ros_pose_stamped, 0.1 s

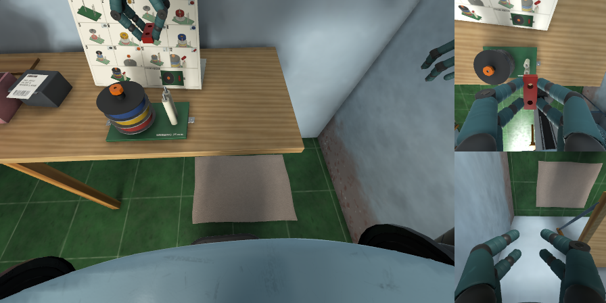R 488 -590 996, 26 0 -97, 2 100 0, 31, tips 18 -24 131, 19 24 131, -19 23 131, -19 -23 131. L 554 122 1095, 0 0 -100, -4 -100 0, 16, tips 18 16 130, 19 -16 130, -19 -16 130, -19 16 130. Base. Camera 120 -8 1306, 49 -4 -87, -9 -100 0
right_pose: {position: {x: 0.4884, y: -0.5902, z: 0.9958}, orientation: {x: 0.011, y: 0.991, z: 0.000, w: 0.130}}
right_gripper: {position: 0.0314}
right_thumb: {thumb_x: 0.0181, thumb_y: -0.0240, thumb_z: 0.1306}
right_index: {index_x: 0.0186, index_y: 0.0236, index_z: 0.1311}
right_middle: {middle_x: -0.0186, middle_y: 0.0230, middle_z: 0.1308}
right_ring: {ring_x: -0.0186, ring_y: -0.0229, ring_z: 0.1310}
left_pose: {position: {x: 0.5541, y: 0.1222, z: 1.0954}, orientation: {x: -1.000, y: 0.021, z: 0.001, w: 0.002}}
left_gripper: {position: 0.0162}
left_thumb: {thumb_x: 0.0185, thumb_y: 0.0162, thumb_z: 0.1302}
left_index: {index_x: 0.0186, index_y: -0.0161, index_z: 0.1302}
left_middle: {middle_x: -0.0186, middle_y: -0.0162, middle_z: 0.1302}
left_ring: {ring_x: -0.0186, ring_y: 0.0162, ring_z: 0.1302}
base: {forward: 0.0000, left: 0.0000, turn_left: 0.000}

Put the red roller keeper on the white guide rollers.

right_pose: {position: {x: 0.4886, y: -0.5897, z: 0.9959}, orientation: {x: 0.011, y: 0.991, z: 0.000, w: 0.130}}
right_gripper: {position: 0.0312}
right_thumb: {thumb_x: 0.0181, thumb_y: -0.0238, thumb_z: 0.1306}
right_index: {index_x: 0.0186, index_y: 0.0235, index_z: 0.1312}
right_middle: {middle_x: -0.0186, middle_y: 0.0233, middle_z: 0.1309}
right_ring: {ring_x: -0.0186, ring_y: -0.0233, ring_z: 0.1311}
left_pose: {position: {x: 0.5520, y: 0.1273, z: 1.0500}, orientation: {x: -1.000, y: 0.021, z: 0.001, w: 0.002}}
left_gripper: {position: 0.0014}
left_thumb: {thumb_x: 0.0185, thumb_y: 0.0032, thumb_z: 0.1256}
left_index: {index_x: 0.0186, index_y: 0.0056, index_z: 0.1197}
left_middle: {middle_x: -0.0186, middle_y: 0.0056, middle_z: 0.1198}
left_ring: {ring_x: -0.0186, ring_y: -0.0055, ring_z: 0.1199}
base: {forward: -0.0001, left: -0.0003, turn_left: 0.000}
